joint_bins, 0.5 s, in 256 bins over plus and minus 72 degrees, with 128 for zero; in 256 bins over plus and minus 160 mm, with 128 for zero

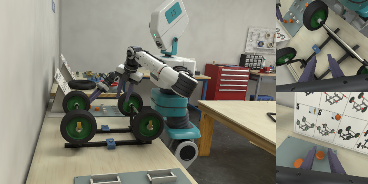R joints 96 77 -118 117 46 -32 -132, 537 -318 55, 68 20 -70, 28 -96 0, 41. L joints 98 74 -73 127 113 -86 -64, 357 212 225, 12 -36 -92, -83 47 -30, 41. Torso joints 348. Base. Camera 507 1422 533, -18 -96 -22, -98 17 8

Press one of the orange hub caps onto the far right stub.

128 128 128 128 127 128 129 81 123 98 121 120 114 139 142 81 128 128 128 128
